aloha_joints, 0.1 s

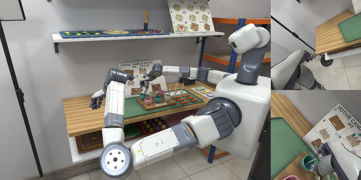R joints 82 32 -82 64 -125 59 -135, 765 -236 106, 6 0 -100, 99 -10 6, 11, tips 15 28 124, 15 65 126, 7 43 74, -10 40 66, -21 39 59. L joints 56 57 -28 115 59 -97 36, 539 317 236, 0 0 -100, -100 0 0, 96, tips 15 12 123, 21 -106 124, 4 -106 125, -12 -107 122, -28 -104 102. Torso joints 699. Base. Camera -95 791 675, 63 -68 -39, -73 -68 2
[0.974, 0.998, -0.497, 2.000, 1.035, -1.697, 0.631, 1.00, 0.015, 0.012, 0.123, 0.021, -0.106, 0.124, 0.004, -0.106, 0.125, -0.012, -0.107, 0.122, -0.028, -0.104, 0.102, 1.425, 0.564, -1.439, 1.122, -2.182, 1.025, -2.349, 0.11, 0.015, 0.028, 0.124, 0.015, 0.065, 0.126, 0.007, 0.043, 0.074, -0.010, 0.040, 0.066, -0.021, 0.039, 0.059, 0.699, 0.000, 0.000, 0.000]

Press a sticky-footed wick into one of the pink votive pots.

[0.974, 0.999, -0.497, 2.001, 1.035, -1.697, 0.631, 1.00, 0.015, 0.012, 0.123, 0.021, -0.106, 0.124, 0.004, -0.106, 0.125, -0.012, -0.107, 0.122, -0.028, -0.104, 0.102, 1.451, 0.573, -1.431, 1.135, -2.164, 1.053, -2.362, 0.11, 0.015, 0.028, 0.125, 0.015, 0.066, 0.126, 0.007, 0.043, 0.074, -0.010, 0.040, 0.066, -0.021, 0.039, 0.060, 0.699, 0.000, 0.000, 0.000]
